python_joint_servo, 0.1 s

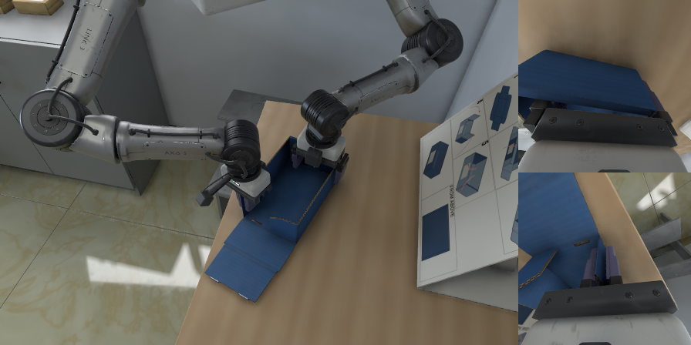R joints 44 48 -79 115 52 -80 -45, 390 -202 35, 3 3 -100, -92 -39 -4, 9. L joints 50 15 -86 101 52 -92 28, 380 -16 37, -2 3 -100, 83 56 0, 94. Torso joints 425. Camera 869 -386 733, -59 26 -76, 44 90 -4
right.servo_j([0.775, 0.832, -1.372, 2.013, 0.905, -1.397, -0.792])
right.gripper.move(0.009)
left.servo_j([0.872, 0.261, -1.496, 1.755, 0.908, -1.608, 0.485])
left.gripper.move(0.094)
torso.move(0.425)

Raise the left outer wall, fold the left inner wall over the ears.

right.servo_j([0.768, 0.848, -1.360, 1.998, 0.900, -1.386, -0.768])
right.gripper.move(0.000)
left.servo_j([0.861, 0.278, -1.521, 1.754, 0.900, -1.597, 0.442])
